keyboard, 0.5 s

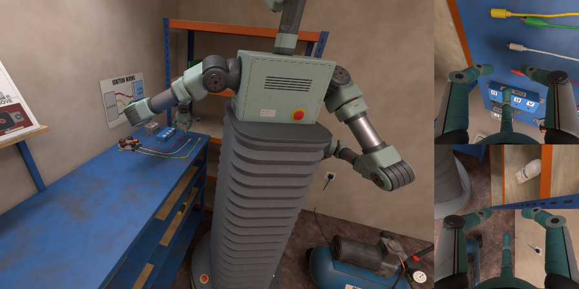R 518 590 907, -30 80 52, 68 -21 71, 59, tips 0 -38 146, 32 19 147, -32 19 147. L -159 512 1075, -3 95 31, 30 31 -90, 54, tips 0 36 146, 30 -17 146, -30 -17 146. Base. Camera 1427, 4 48 87, 100 -9 0

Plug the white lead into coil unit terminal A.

L> d24 f14 s20 k12 q16 l4 z7
